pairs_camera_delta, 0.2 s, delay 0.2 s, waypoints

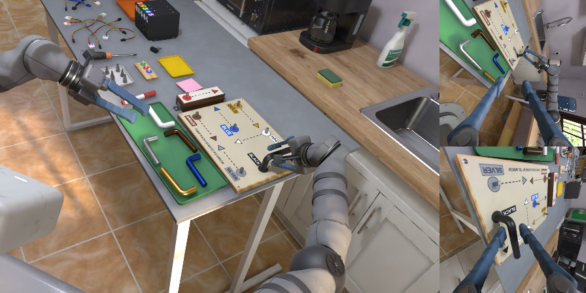R 171 26 1151, -40 2 92, -26 -96 -9, 31. L -210 -86 954, 73 44 53, 67 -28 -69, 42. Camera 841, 15 -72 -67

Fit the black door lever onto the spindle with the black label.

R: position x=+1 y=-1 z=-1 rotation rx=+4.6 ry=-2.7 rz=+2.5 | L: position x=+1 y=+0 z=+0 rotation rx=-0.2 ry=-0.7 rz=+0.0
